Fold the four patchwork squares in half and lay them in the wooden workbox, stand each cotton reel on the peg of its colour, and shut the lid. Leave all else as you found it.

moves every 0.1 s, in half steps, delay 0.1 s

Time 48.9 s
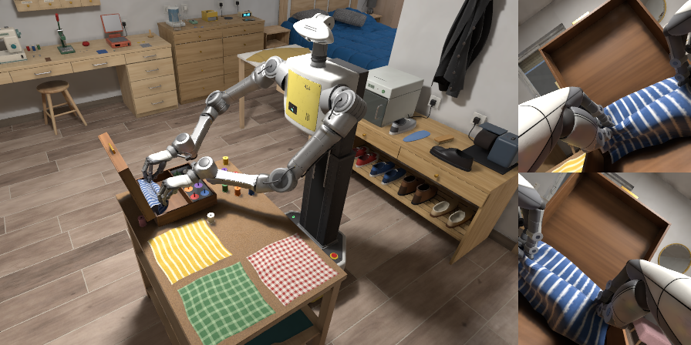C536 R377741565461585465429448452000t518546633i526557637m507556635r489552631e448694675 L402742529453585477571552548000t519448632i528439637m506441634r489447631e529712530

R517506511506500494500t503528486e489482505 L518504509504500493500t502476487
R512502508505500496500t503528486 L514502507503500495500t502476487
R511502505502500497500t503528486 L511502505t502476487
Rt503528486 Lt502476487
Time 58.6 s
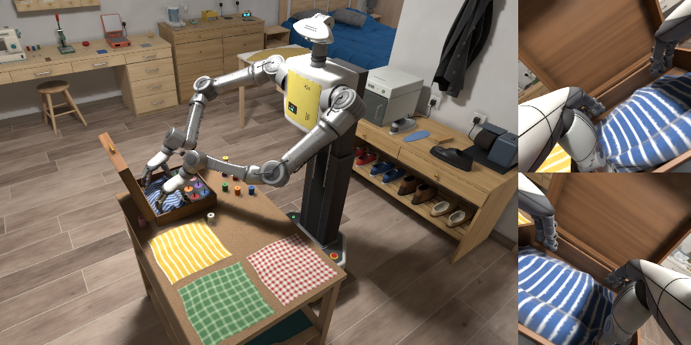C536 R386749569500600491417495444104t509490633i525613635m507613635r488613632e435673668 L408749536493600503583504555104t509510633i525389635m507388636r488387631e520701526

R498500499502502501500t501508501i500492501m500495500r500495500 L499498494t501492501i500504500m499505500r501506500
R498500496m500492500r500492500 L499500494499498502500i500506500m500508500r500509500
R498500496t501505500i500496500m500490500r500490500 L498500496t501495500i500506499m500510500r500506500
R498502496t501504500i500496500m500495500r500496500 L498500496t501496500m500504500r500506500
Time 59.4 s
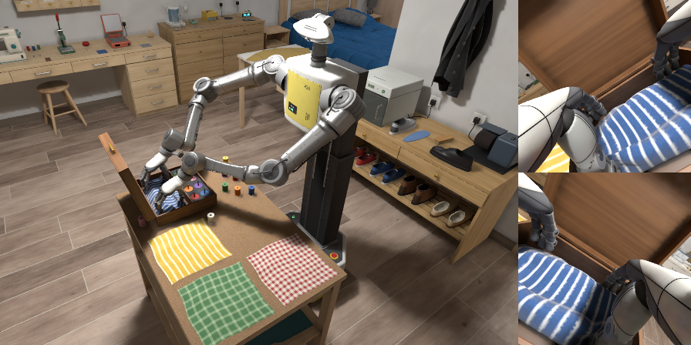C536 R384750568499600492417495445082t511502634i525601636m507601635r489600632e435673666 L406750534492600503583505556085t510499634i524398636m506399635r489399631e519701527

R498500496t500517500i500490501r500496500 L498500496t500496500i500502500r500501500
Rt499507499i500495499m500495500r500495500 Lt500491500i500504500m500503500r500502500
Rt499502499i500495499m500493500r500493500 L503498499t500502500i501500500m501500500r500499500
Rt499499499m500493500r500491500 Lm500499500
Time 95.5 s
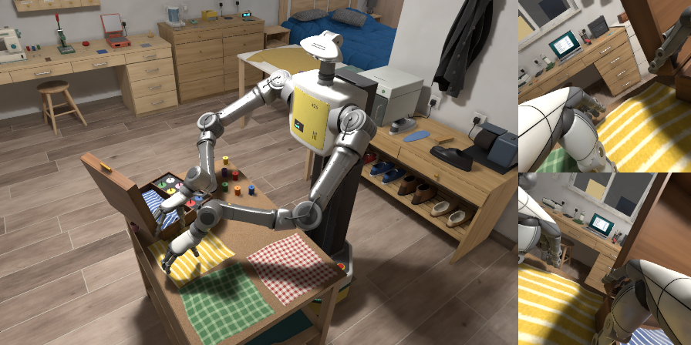C536 R415746492487595471419473449101t509493634i530611635m509610635r491609632e446694609 L432752459493599507583502555101t509508634i525390636m506390635r489390631e546709475

R510500510i499503499
R510498510i499501500m502480500r500497500
R512498511m502482500r500499500e495494504
Rm502484500e496494502
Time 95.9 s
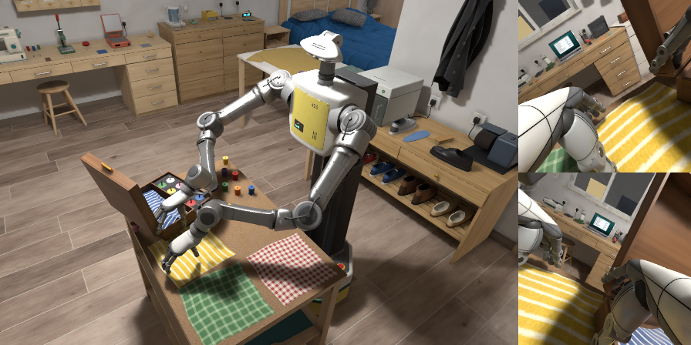C536 R416746493488595472419474448100t509493634i532611635m509607636r491606632e446693610 L432752459493599507583502555101t509508634i525390636m506390635r489390631e546709475

R504500508i497501499m502487500r498502500
Ri497500500m502488500
Ri498501500m502489500r499501500
Ri500502500m501483500r500502500
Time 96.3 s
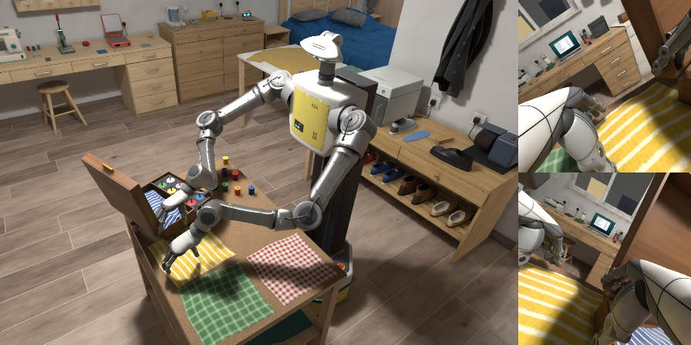C536 R417745494488595472419475448098t509493634i532609636m510606636r489608632e445692610 L432752459493599507583502555101t509508634i525390636m506390635r489390631e546709475

Rr498514496
Ri498502499r496514496
Ri497504499r497514495
Ri495504499r498514494
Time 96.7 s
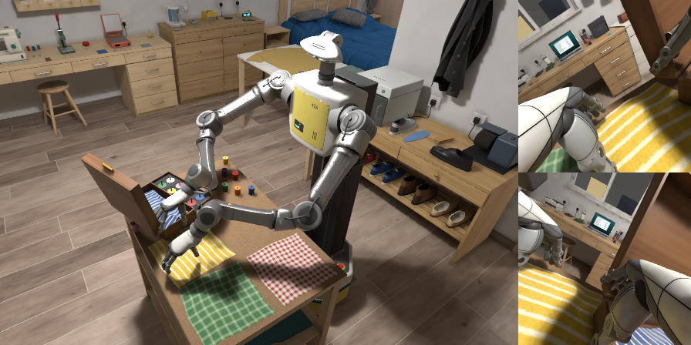C536 R417745494488595472419475448098t509493634i534610635m510604636r487619629e445692610 L432752459493599507583502555101t509508634i525390636m506390635r489390631e546709475

Ri494507498r499513494
Ri493507498r499512494
Rm501485499r499509495
Ri494507497r499513492
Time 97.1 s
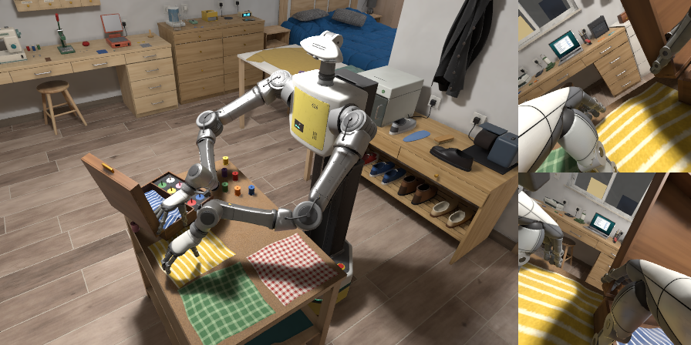C536 R417745494488595472419474448099t509493634i532611635m510604636r485632623e445692610 L432752459493599507583502555101t509508634i525390636m506390635r489390631e546709475

Ri495506498r499513492
Ri495505498r500512491
Ri496504499r501512491
Ri497501500r501512491
Ri497497501m500487500r501512491
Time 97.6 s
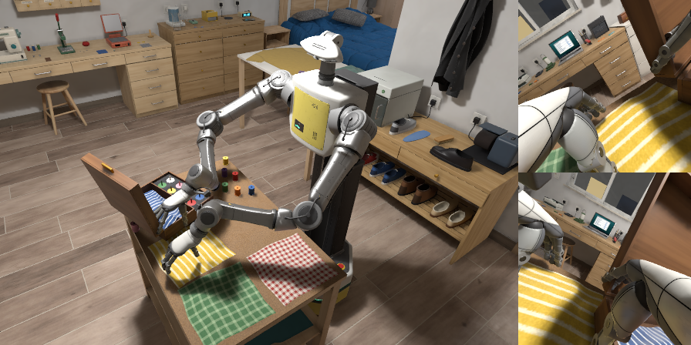C536 R417745494488595472418474448101t509493634i532613634m509607636r484637621e445692610 L432752459492599507583502555101t509508634i525390636m506390635r489390631e546709475

Ri497495502m496486500r497512491
Ri497494502r494512491
Ri497495502r492511491
Ri499498501m499487500r494511490
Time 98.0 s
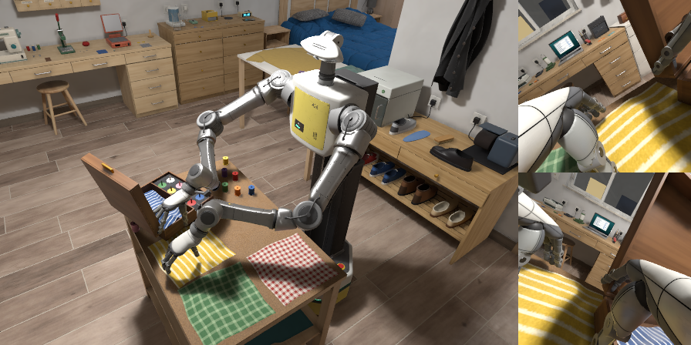C536 R417745494488595472418474448097t509493634i531608636m507604636r480641618e445692610 L432752459492599507583502555101t509508634i525390636m506390635r489390631e546709475

Ri501502500m499488500r497511490
Ri503508498m498487500r503512490
Ri504507498r508512489
Ri503506498r509512489
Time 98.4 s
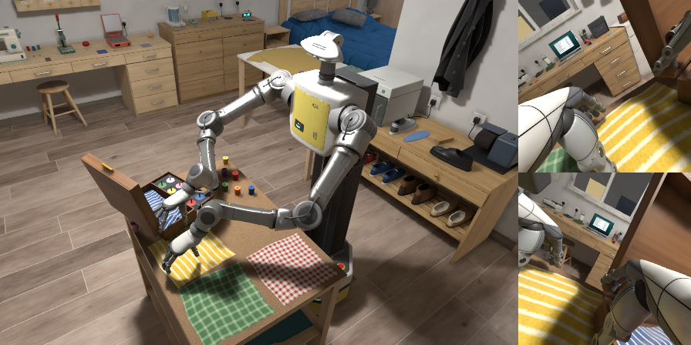C536 R417745494487595471418474449098t509493634i533610636m507603636r475646613e445693610 L432752459492599507583502555101t509508634i525390636m506390635r489390631e546709475

Ri501506498r509511489
Ri498504499m498486500r510511489
Ri495500500m498486499r510511488
Ri493497501
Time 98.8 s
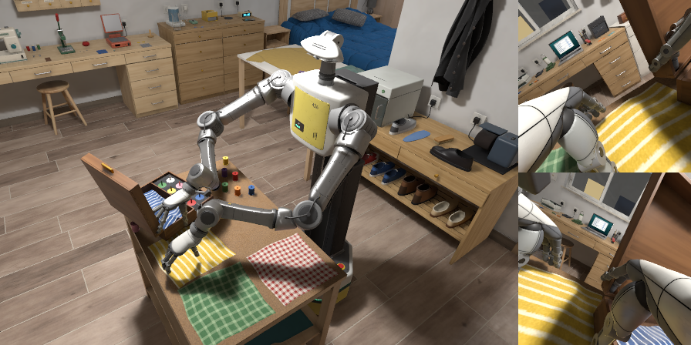C536 R417745494487595471418473450100t509493634i535615634m507603636r478649611e446693611 L432752459492599507583502555101t509508634i525390636m506390635r489390631e546709475

Ri492494502m498486499r509511488
Ri492493503r509510488
Ri493495502r508510489
R497506505i495496501m498487499r505509489
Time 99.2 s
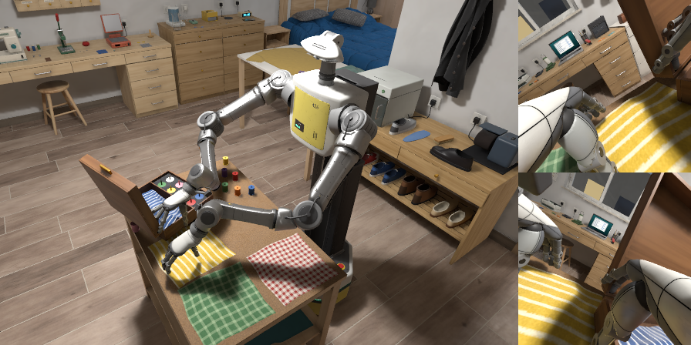C536 R418745494487595471418473450097t509493634i531609636m505602635r481654606e446693610 L432752459492599507583502555101t509508634i525390636m506390635r489390631e546709475

R500506507506496499500i499502500r503507492
R502506508509496501500i503506498m498486499r499506492
R502506508509498501500i506511496r497505493
R502506508509498501500i508505498r495504495
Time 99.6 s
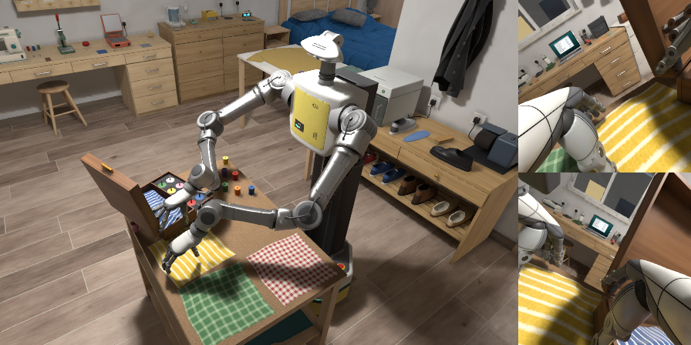C536 R418745495485595472419472449096t509493634i530608636m505601635r481658603e446693611 L432752459492599507583502555101t509508634i525390636m506390635r489390631e546709475

R505506511508498503500i507505498r494499501
R507506514508498503500i501500500m498487499r495494507
R508506513508500503500i496499501r501495507
R508498510505500503500i493498501r504497504
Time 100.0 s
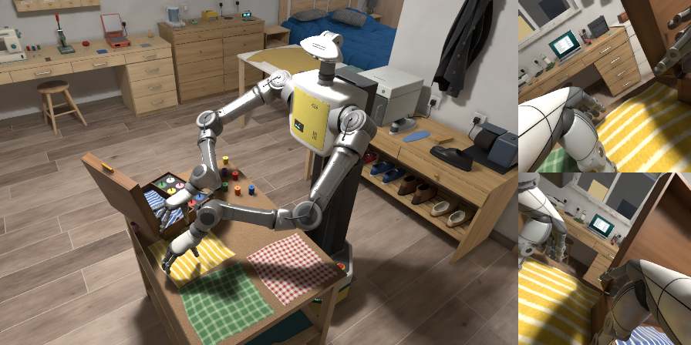C536 R418746497481595477421471446092t509493634i536613634m503589634r474657603e445692611 L432752459493599507583502555101t509508634i525390636m506390635r489390631e546709475

R507494507503500502500i493499501r505500501
R506496509i494501500r503500500
R506496509i492501500
R505496511i492500500r501500500
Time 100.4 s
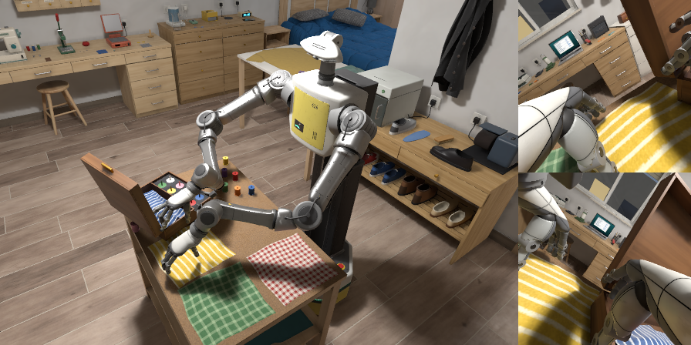C536 R420745498480596478421471446090t509493634i530612635m502587634r480656605e445692611 L432752459493599507583502555101t509508634i525390636m506390635r489390631e546709475

R502496511i492500500
R502496511i492499500
R501496513
R501496513i495501500
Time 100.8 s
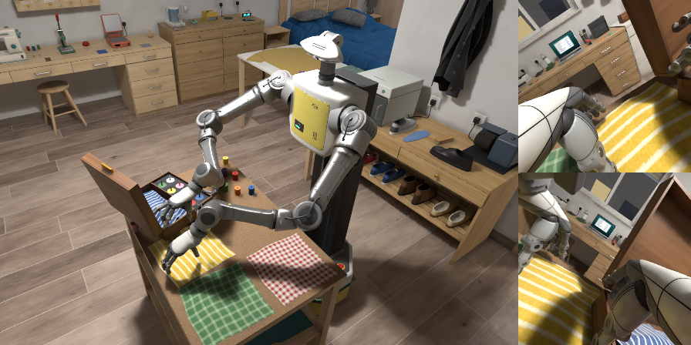C536 R421745499480596478422471445090t509493634i525612635m502587634r480656605e445692612 L432752459492599508583502555101t509508634i525390636m506390635r489390631e546709475

Ri496501500
Ri498501500
Ri503501500
Ri504500500
